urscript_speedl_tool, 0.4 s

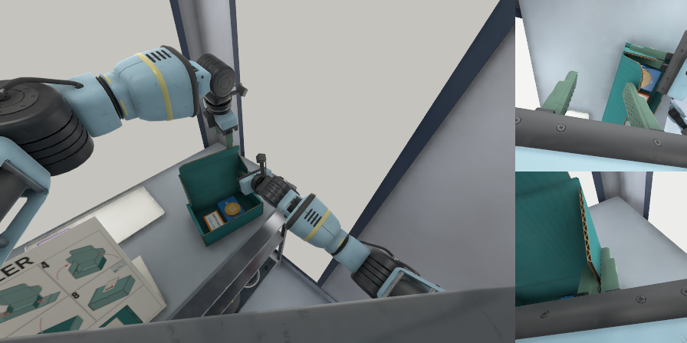R -58 464 509, -52 35 78, 83 0 56, 3. L -109 314 510, -6 96 29, 55 27 -79, 61. Base. Head -5 42. Camera 599, 0 67 74, 100 0 0

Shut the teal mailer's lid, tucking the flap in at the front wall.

speedl(in_tool([0.000, 0.000, 0.000, 0.00, 0.00, 0.00]), a=5) # right
rq_move(248) # right
speedl(in_tool([-0.003, 0.087, 0.076, 0.00, -0.20, 0.05]), a=5) # left
rq_move(111) # left
set_base([0.000, 0.000, 0.000])
set_head([0.00, 0.00])
